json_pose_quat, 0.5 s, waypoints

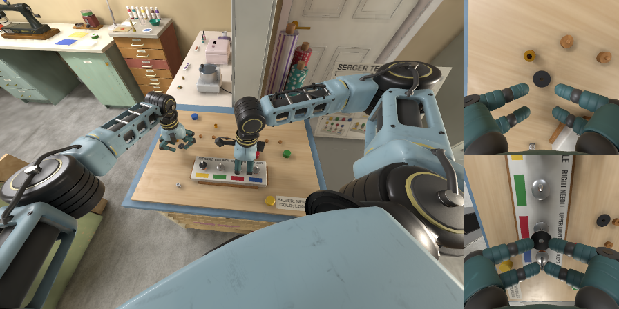R 347 -193 90, 0 0 -100, 84 -54 0, 17, tips 19 -17 109, 19 16 109, -19 11 106, -19 -10 106. L 563 -14 35, 0 0 -100, -21 -98 0, 31, tips 19 24 109, 19 -23 110, -19 -24 109, -19 23 109. Base. Head -27 56. Camera 118 -33 561, 50 -25 -83, -45 -89 0
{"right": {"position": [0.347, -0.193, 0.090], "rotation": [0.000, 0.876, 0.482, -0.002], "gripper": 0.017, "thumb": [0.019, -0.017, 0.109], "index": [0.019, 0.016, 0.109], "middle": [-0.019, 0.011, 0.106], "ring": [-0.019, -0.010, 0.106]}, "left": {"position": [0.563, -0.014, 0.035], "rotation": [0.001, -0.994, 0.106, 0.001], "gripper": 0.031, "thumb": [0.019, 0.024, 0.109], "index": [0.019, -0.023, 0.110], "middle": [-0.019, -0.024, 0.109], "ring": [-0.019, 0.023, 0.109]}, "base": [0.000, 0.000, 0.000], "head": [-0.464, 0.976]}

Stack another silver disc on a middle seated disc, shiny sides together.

{"right": {"position": [0.346, -0.194, 0.078], "gripper": 0.002, "thumb": [0.019, -0.014, 0.107], "index": [0.019, 0.009, 0.104]}, "left": {"ring": [-0.019, 0.022, 0.108]}}
